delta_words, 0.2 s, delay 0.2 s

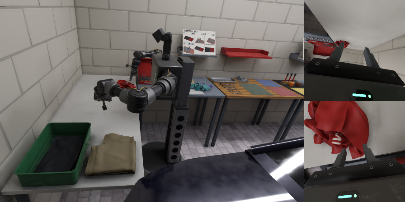R -187 728 1895, -28 96 -3, -10 0 99, 50. L -293 602 1117, -13 66 74, -99 -5 -13, 60. Base. Camera 1626, 3 46 89, 100 -7 0

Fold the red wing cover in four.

R right 39 down 16 away 5 ccw 1 tipright 1 L right 12 down 6 near 24 tipaway 8 ccw 8 tipright 1 B500500500
